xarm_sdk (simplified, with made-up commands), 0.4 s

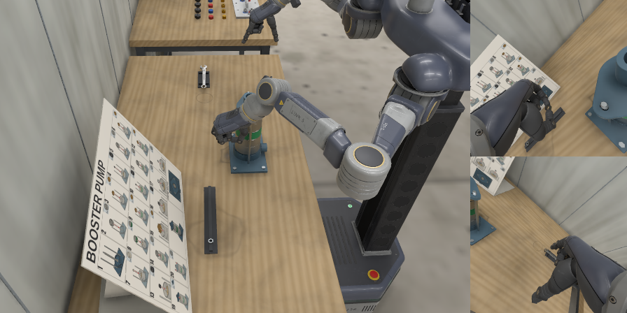R 397 -320 253, 0 0 -100, 100 9 0, 72, tips 15 -12 123, 15 105 124, 6 43 74, -10 40 66, -21 39 60. L 533 134 175, 1 0 -100, -97 25 -1, 2, tips 17 -34 106, 19 -57 108, 7 -45 63, -10 -41 57, -21 -41 51. Base. Camera 588 984 959, -6 -71 -70, -100 7 2
right.set_servo_cartesian([397.4, -319.6, 253.2, 179.9, 0.0, 94.9])
right.set_gripper_position(636)
right.move_thumb(15.0, -12.5, 122.9)
right.move_index(15.2, 105.4, 123.8)
right.move_middle(5.7, 43.4, 74.4)
right.move_ring(-9.7, 40.3, 66.2)
right.move_little(-21.4, 39.1, 60.0)
left.set_servo_cartesian([533.4, 134.0, 175.5, -179.6, -0.1, -104.2])
left.set_gripper_position(17)
left.move_thumb(17.2, -34.1, 106.0)
left.move_index(18.7, -57.2, 108.1)
left.move_middle(6.7, -45.0, 63.1)
left.move_ring(-10.2, -41.4, 56.7)
left.move_little(-21.4, -40.5, 51.4)
base.move(0.0, 0.0, 0.0)

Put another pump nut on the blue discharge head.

right.set_servo_cartesian([397.2, -319.9, 253.0, 179.9, 0.0, 94.9])
right.move_thumb(14.9, -12.5, 122.9)
right.move_index(15.3, 105.6, 123.8)
right.move_middle(5.7, 43.3, 74.4)
right.move_ring(-9.8, 40.6, 66.3)
right.move_little(-21.1, 38.3, 59.6)
left.set_servo_cartesian([506.4, 61.0, 234.9, -180.0, -0.3, -111.2])
left.set_gripper_position(0)
left.move_thumb(18.7, -39.3, 103.5)
left.move_index(19.6, -51.7, 105.4)
left.move_middle(6.7, -45.0, 63.0)
left.move_ring(-10.1, -42.1, 56.0)
left.move_little(-21.2, -41.3, 50.6)
